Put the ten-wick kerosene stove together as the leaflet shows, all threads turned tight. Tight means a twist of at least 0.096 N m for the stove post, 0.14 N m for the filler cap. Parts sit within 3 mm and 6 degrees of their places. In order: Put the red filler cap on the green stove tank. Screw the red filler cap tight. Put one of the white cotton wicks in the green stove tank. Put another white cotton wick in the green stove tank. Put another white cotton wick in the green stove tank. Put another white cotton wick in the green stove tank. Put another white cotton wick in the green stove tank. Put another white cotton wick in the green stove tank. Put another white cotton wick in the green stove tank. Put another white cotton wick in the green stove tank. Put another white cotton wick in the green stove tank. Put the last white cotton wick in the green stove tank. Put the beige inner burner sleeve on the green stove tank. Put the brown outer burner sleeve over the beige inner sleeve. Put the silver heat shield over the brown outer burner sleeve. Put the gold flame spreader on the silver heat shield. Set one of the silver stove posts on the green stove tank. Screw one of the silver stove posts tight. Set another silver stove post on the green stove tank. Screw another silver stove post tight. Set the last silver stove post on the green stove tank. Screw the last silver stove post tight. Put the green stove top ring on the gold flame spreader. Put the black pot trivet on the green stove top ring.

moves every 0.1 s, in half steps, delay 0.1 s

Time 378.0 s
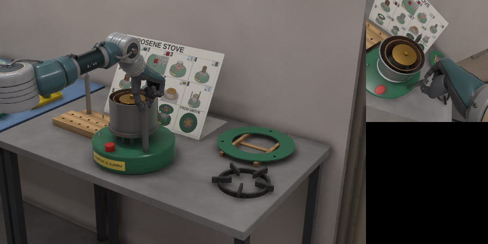C524 R475655636501600499560500580012t515527624i516563625m507544569r490542562l479540556e406612555

Rt488504500i512496500
Rt488507500i511494500
Rt495508500i505493499
Rt503510500i497490498
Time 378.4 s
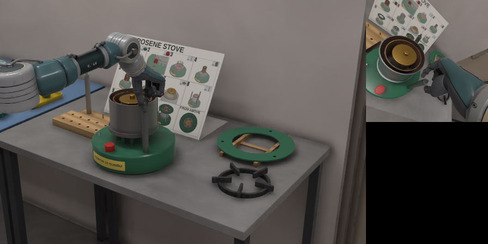C524 R475655636501600499560500580003t502533624i529557625m507544569r490542562l479540556e406612555

Rt509512499i493487497
Rt512508499
Ri496492497
Rt511508498i496492496
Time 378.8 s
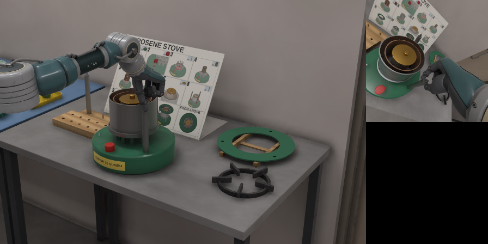C524 R475655636501600500560500580000t505535624i525553626m507544569r490542562l479540556e406612555

Rt511509498i496492496
Rt511510497i495491496
Rt512511496i496490495
Ri496490495
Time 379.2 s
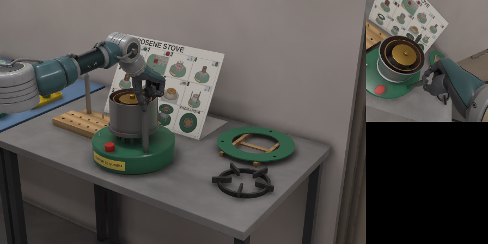C524 R475655636501600500560500580003t507532624i521556626m507544569r490542562l479540556e406612555

Rt511513495
hold
Rt504514496i500488496
Rt503509498i500493498
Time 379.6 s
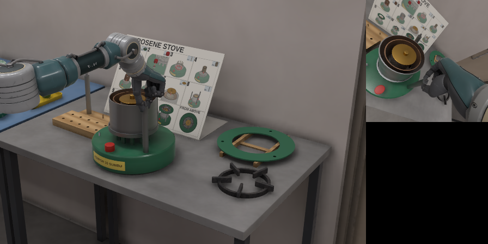C524 R475655636501600499560500580006t513531624i517558625m507544569r490542562l479540556e406612555

Rt503500499i499502499
Rt503496500i499506500
hold
hold
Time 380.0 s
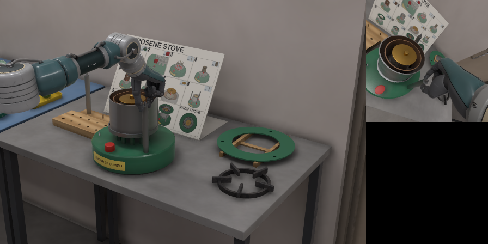C524 R475655636501600499560500580011t516527624i515563625m507544569r490542562l479540556e406612555

Rt500499500
Rt499499500
Rt500501500
Rt500501500i500502500m499499503r500500502l500500501
Rt500502500m499499504l500499503
hold
R496502500m500500502r500500502
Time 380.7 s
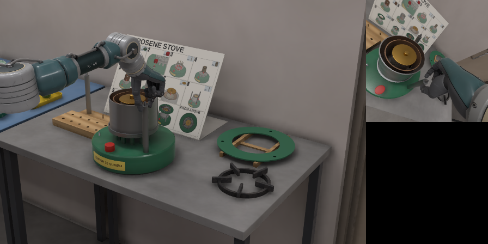C524 R475655636501600499560500580012t515528624i515565625m506544573r490541563l478539558e406612555

R494500498
Rr500499501
R496500498r500499501
hold
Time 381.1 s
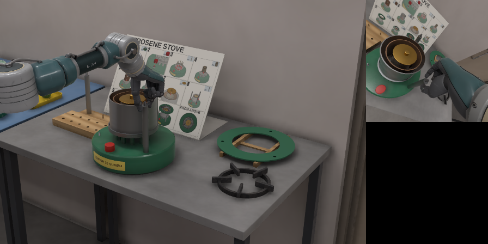C524 R474655635501600499560500580011t515528624i515566625m506544574r490541565l478539559e405612554

hold
Rt500499500
Rt499504500i500495500
hold
Rt500504500i500495500
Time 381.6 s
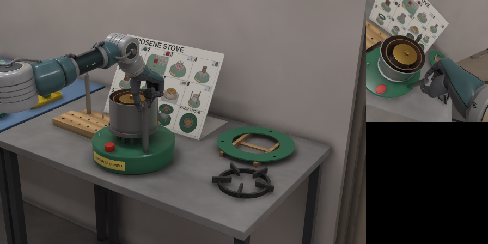C524 R474655635501600499560500580007t515531624i515563626m506544574r490540566l478539559e405612554

Rt500503501i500499500
Rt500501500i500496499
Rt501506498i501492497m500500499r500500499l501500499
Rt501510496i502487496m500500497r500500497l501500497
Rt501511496
Rt501511497m500500497r500500497l501500497
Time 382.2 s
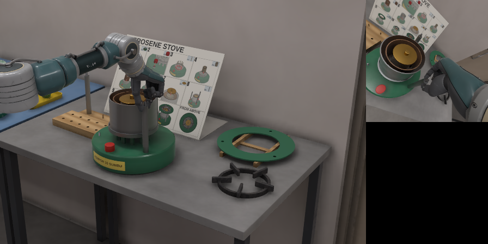C524 R474655635501600499560500580005t515532624i516560625m506544572r490540563l479539557e405612554

Ri502488496m500500497r500500497l501500498
R498500500m500500497l500500498
Rm500500497r500500497l500500498
hold
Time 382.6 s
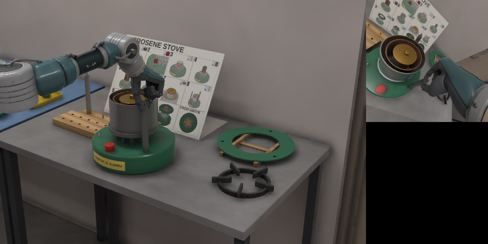C524 R475655635501600499560500580005t515532624i516560625m506544568r491540560l479539554e405612554

Rm500500497r499501497l500501498
hold
Rm500500497l500501498
hold
Rm500501498r500501499l500501499
hold
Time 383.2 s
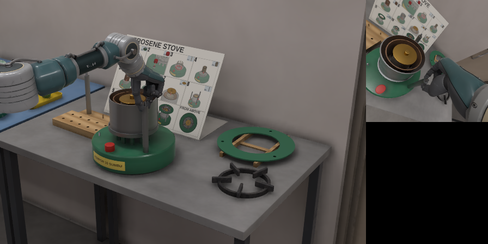C524 R475655635501600499560500580005t515532624i516560625m507545563r490542557l478541551e405612554

hold
Rm500500499r500502499
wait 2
Ri502490497m500500501r500499501
Rt500499499i500501499m500500502r500499502l500500501
Rt499495500i500505500m500500503r500499502l500499502
Rt496496500i503504500m500500503r500500502l500499502
Rt491499500i508500500r500500502l501499502
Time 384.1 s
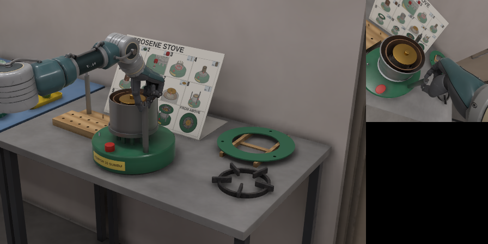C524 R475655635501600499560500580010t515530624i516563625m507545565r490542558l478541552e405612554

Rt488504500i511496500m500500502l501500502
Rt490506500i510494500r500499502
Rt497508500i504493500m500500502
Rt505510499i498490498l500500501
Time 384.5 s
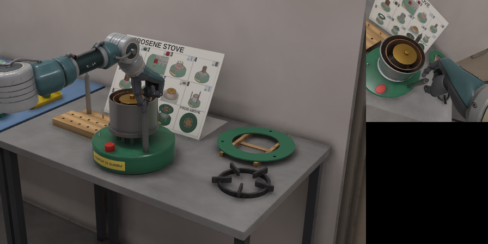C524 R475655635501600499560500580005t502533624i528560625m507545567r490542560l479540555e405612554

Rt510513498i494487496r500500501
Rt511508499i494491497
hold
Rt511508499m500500501
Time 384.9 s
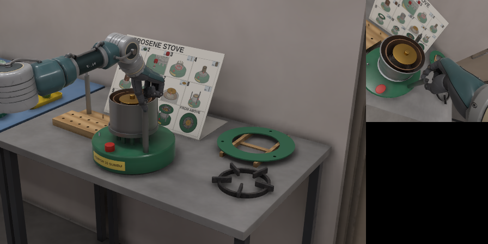C524 R474655635501600499560500580000t505537624i525556625m507545568r490541561l478540555e405612554

Rt511509498i496491496
Rt511510497i496490496
Rt511511496i495490495r500500501l500500501
Rt511512495
